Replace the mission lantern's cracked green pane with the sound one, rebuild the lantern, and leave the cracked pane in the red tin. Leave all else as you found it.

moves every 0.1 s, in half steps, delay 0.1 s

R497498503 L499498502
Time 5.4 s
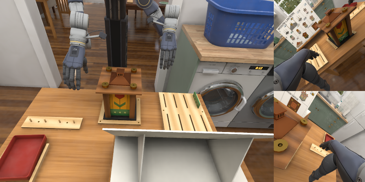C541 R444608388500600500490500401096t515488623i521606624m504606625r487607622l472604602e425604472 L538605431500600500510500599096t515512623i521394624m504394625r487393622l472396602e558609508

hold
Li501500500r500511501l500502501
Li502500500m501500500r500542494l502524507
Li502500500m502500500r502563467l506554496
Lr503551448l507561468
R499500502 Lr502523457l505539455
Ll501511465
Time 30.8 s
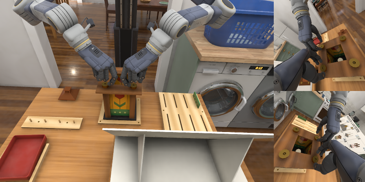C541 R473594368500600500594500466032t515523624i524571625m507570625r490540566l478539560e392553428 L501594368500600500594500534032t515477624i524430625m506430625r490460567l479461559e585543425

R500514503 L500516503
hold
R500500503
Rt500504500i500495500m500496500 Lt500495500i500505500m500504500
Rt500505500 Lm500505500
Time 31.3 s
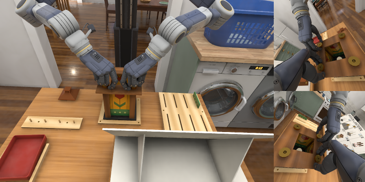C541 R473597368500600500594500466032t515523624i524571625m507570625r490540566l478539560e393553428 L501597368500600500594500534032t515477624i524430625m506430625r490460567l479461559e585544425

Ri500494500m500496500 Lt500495500i500506500m500505500
Rt500504500i500495500m500496500 Lt500495500i500505500m500505500
Rt500503500i500498500m500499500 Lt500493498i499504499m500503499r500500499
Rt501517495i499492497m499494497r500500498l501501498 Lt502481494i498509497m500508496r500500497l500500498
Rt503530488i497486494m499488494r500500497 Lt503471488i498514494m500513493
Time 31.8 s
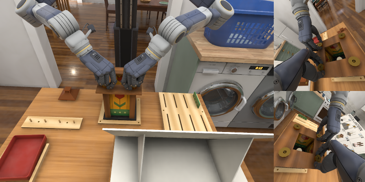C541 R473597368500600500594500466022t515528625i524564626m507565625r490540566l478539560e393553428 L501597368500600500594500534021t515471624i524436626m506436625r490460566l479461559e585544425

Rt504535484i497483493m499485493r500500497l501500497 Lt503472489i498514495m500512494r500500497l501500497
Rr500500497l500500497 Lt503471489i498515495m500513495r500500497
R502496501t505535484i497481493m500484494r500500497 Lt503470488m499514494r500500497l501499498
Rr500500497l500500498 Lt503471488r500500497l501499498
Rt504532486i497483494m500485494r500500497l501501498 Lt503473490i497513496m499512495r500500497l500500498
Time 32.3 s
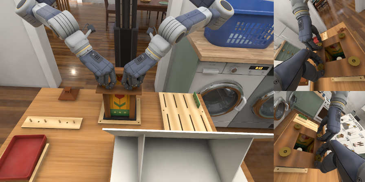C541 R473597368500600500594500466018t515531624i524563625m506563624r490540561l479540555e393553428 L501597368500600500594500534018t515470624i524437625m506437625r490460561l479460555e585544425

Rt503528489i498486495m499488495l501501498 Lt503475491i497512496m500511496l500500498
Rt503523491i499488496m499491496r500501497l500501498 Lt503477492m500510496r500499497l500500498
Rt502521493i499490497m499492497l500500498 Lt503479493i499511497m500509497l500499498
R502498501500482500500t502518494i498491497m500493497l500501498 L500498503500482500500t502482494i499509497m500508497l500499498e498520512
R502498501500448500500t502517495i498492498m500494498r499501499 L500498503500448500500t502483494r500499499e500536526
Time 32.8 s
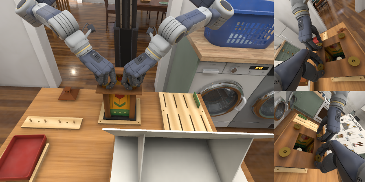C541 R473597368500600500595500468018t515530624i524563625m506563625r490541558l479541552e393553427 L501597368500600500593500536018t515470624i524437625m506437625r490459558l479459552e585546426

R500498503499424502500l500501499 L500500503500424500500t502484495i498508497m500507497l500499499
R500498503499416502500t500517495r500501499 L500500503498416499500r499499499
R500498503500414500500i499490497r500501499e557460438 L500498503498412499500t503479493i498511497m500510496r499499499
R500498503500406500500t499516495i499491497 L499498502500404500500t503475491i498513496m500512495
R500500503500398500500m500495498r500501499 L500498500500398500500t504474491i498514496r500499499
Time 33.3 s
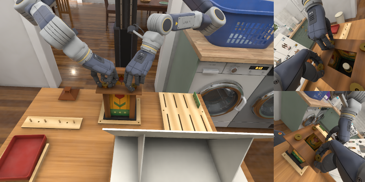C541 R473597368500600500591500541019t516530624i524563625m506563625r490542556l478542551e406544412 L501597368500600501544500590019t515470624i524436625m506437625r490458556l478458551e579557431

R500498503500426500500t500515495 L502498501498424499500i498513496
R500498503500470500500t501518494i498491497m500493497 L502498501497468497500t503475491i498512496m499511495
Rt501521493i498489497m499492497 Lt503477492i498511496m499510496
Rt501523491i498488496m499491496 Lt503480493i498509497m500508497
R500498503499498502500t501516495i498492498m500495498 L502498501500498500500t502482494i498508497m500507497
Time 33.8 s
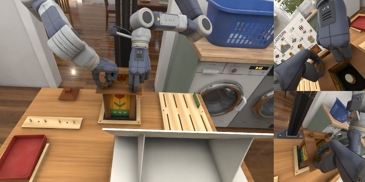C541 R473597368501600500566499575018t515530624i524563625m506563625r490543556l478542551e415540407 L501597368500600499502501600018t515470624i524437625m506437625r490457556l478458551e571562430

R500498503499466502500t500507498i499497499m500498499 L502498501500466500500t501492498i499504499m500503499
R500498503499426502500t500499500i500501500m501500500e581462470 L500498500500426500500t499500500i501500500m499500500e434508467
R500498503500466500500t500498500i500502500m500502500 L500498500500464500500t500502500i500499500m500498500
R499500502500548500500t500497500i500503500m500503500 L500500503500546500500t500502500i500497500m500497500
R497500503499596502500t500497500i500503500m500504500e406538537 L500500503501596498500t501502500i500495500m500496500e580478528
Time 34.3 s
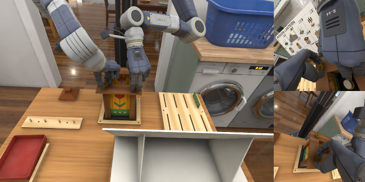C541 R474597368500600500548500588023t515527624i524566626m506565625r490543556l478542551e419538406 L501597368500600500480500598023t515474625i524436625m506436625r490457556l478458551e568563429

R497498503500608500500t500497500i500503500m500503500 L499498504498610499500t500503500i500495500m500495500r500502502l500501501
R499498504501602498500r500499502l500499501 L499498504499604502500r500502506l501502505e572450509
R500498503500594497500m500502500r500497503 L500498503500596500500r500500505l500501504
R500498500498588499500r500498506l500498505e442532556 L503498503500590500500r500500503l501502504
R499500502500586500500r500499504l500499504 L502498501500586503500r500500502l501502503
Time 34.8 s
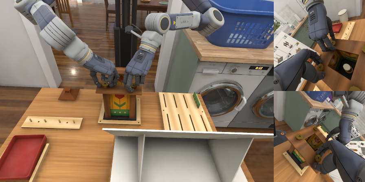C541 R473597368500600500599500512030t515524624i524569626m506569625r490540558l478541552e397549421 L501597368502600500568499573031t515477624i524431625m506430625r490459561l478460555e585549429

R500498503500584500500l501498504 L502498501500584503500t500499500r500500502l501501503
R502498504498584499500i499501500r500501504l501499504 L499498502500584503500r500500502
R499498504500586500500r500500504l501500504 L497498503500586503500r500500502
R499500504501586498500 L499498502499588502500r500500502l500500502
R500500503500588500500r500500502e523534516 L499498502500590500500r500500502
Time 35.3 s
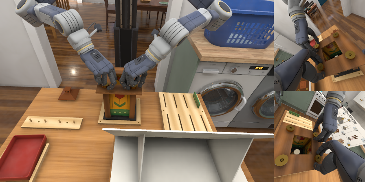C541 R473597368500600500577500436031t515524624i523570626m506570625r490540565l479539559e392557432 L501597368500600500600500500031t515476624i524430625m506430625r490459564l479461558e578544420

R502500501500594500500t500504501i500494500m500496501 L499498502500594500500t500495500i500505500m501504500r500501502
R500500500500602500500 L500498500500600500500
R499500502500608503500t500505500i500494500m500496500e578530476 L500500503500606500500t500495500i500505500m500505500e395456439
R499500502500610503500t500502499i500499499m500499499 L500500503498610499500t500496500i500504500m500505500
R499500502499576502500t501508498i500497499m500497499r500500499l500500499 L500498503498574499500t500493498i499503499m500502499r500500499l500500499
